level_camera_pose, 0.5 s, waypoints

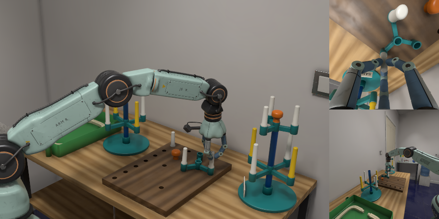R 183 717 1323, 4 100 5, 47 -7 88, 8, tips 0 -12 145, 9 7 145, -12 7 146. Base. Camera 821, 1 38 93, 100 -2 0
R546679581504600505547493588008t500500500i500500500m500500500 B500500500

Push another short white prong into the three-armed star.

R546684581504600505547494588020t500522486i472482476m531483475
